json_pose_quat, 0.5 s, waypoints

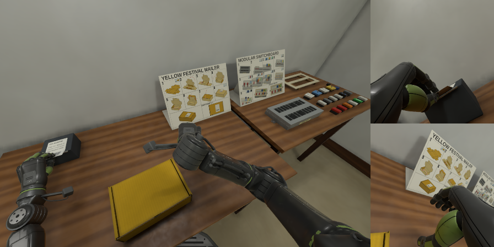R 427 3 161, 26 1 -97, 97 -2 26, 70, tips 15 4 124, 21 89 125, 4 89 126, -13 90 122, -27 88 109. L 400 553 88, 78 37 -50, -46 -20 -86, 0, tips 15 -43 123, 20 -53 125, 2 -53 125, -12 -52 122, -27 -50 109. Base. Head 0 45. Camera 102 1 586, 71 0 -71, 0 -100 0
{"right": {"position": [0.427, 0.003, 0.161], "rotation": [0.088, 0.707, 0.695, 0.096], "gripper": 0.070, "thumb": [0.015, 0.004, 0.124], "index": [0.021, 0.089, 0.125], "middle": [0.004, 0.089, 0.126], "ring": [-0.013, 0.090, 0.122], "little": [-0.027, 0.088, 0.109]}, "left": {"position": [0.400, 0.553, 0.088], "rotation": [0.423, -0.728, 0.470, -0.265], "gripper": 0.000, "thumb": [0.015, -0.043, 0.123], "index": [0.020, -0.053, 0.125], "middle": [0.002, -0.053, 0.125], "ring": [-0.012, -0.052, 0.122], "little": [-0.027, -0.050, 0.109]}, "base": [0.000, 0.000, 0.000], "head": [-0.001, 0.785]}

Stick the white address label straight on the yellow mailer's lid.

{"right": {"position": [0.426, 0.004, 0.161], "rotation": [0.088, 0.707, 0.695, 0.095], "thumb": [0.015, 0.005, 0.124], "middle": [0.004, 0.089, 0.125], "little": [-0.028, 0.091, 0.108]}, "left": {"position": [0.417, 0.566, 0.174], "rotation": [0.423, -0.730, 0.465, -0.267], "thumb": [0.021, -0.081, 0.100], "index": [0.019, -0.031, 0.113], "middle": [0.005, -0.039, 0.117], "ring": [-0.011, -0.045, 0.119], "little": [-0.027, -0.051, 0.109]}}
